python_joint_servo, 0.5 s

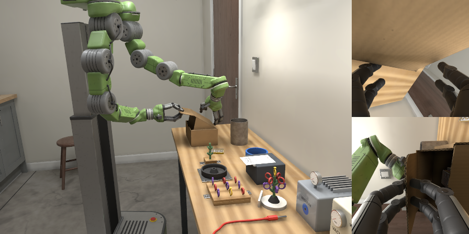R joints -78 -35 21 86 59 79 87, 362 31 978, 98 22 1, 2 0 -100, 0, tips 18 -8 148, 18 6 144, -18 5 145, -18 -8 146. L joints -23 25 29 29 98 139 100, 517 131 923, -19 58 -79, -62 56 56, 98, tips 18 56 147, 18 -59 146, -18 -56 147, -18 56 147. Torso joints 825. Base. Camera 490 -1425 1315, -10 96 -24, 99 9 -5
right.servo_j([-1.363, -0.604, 0.361, 1.507, 1.028, 1.384, 1.512])
right.gripper.move(0.000)
right.move_thumb(0.018, -0.008, 0.148)
right.move_index(0.018, 0.006, 0.144)
right.move_middle(-0.018, 0.005, 0.145)
right.move_ring(-0.018, -0.008, 0.146)
left.servo_j([-0.409, 0.443, 0.511, 0.506, 1.714, 2.429, 1.737])
left.gripper.move(0.098)
left.move_thumb(0.018, 0.056, 0.147)
left.move_index(0.018, -0.059, 0.146)
left.move_middle(-0.018, -0.056, 0.147)
left.move_ring(-0.018, 0.056, 0.147)
torso.move(0.825)
base.move(0.000, 0.000, 0.000)

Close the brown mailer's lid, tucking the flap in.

right.servo_j([-1.267, -0.461, 0.264, 1.320, 0.900, 1.334, 1.717])
right.move_thumb(0.018, 0.007, 0.141)
right.move_index(0.018, -0.006, 0.139)
right.move_middle(-0.018, -0.008, 0.139)
right.move_ring(-0.018, 0.010, 0.138)
left.servo_j([-0.411, 0.441, 0.510, 0.503, 1.718, 2.430, 1.727])
left.gripper.move(0.094)
left.move_index(0.018, -0.054, 0.147)
left.move_middle(-0.018, -0.055, 0.147)
left.move_ring(-0.018, 0.055, 0.147)
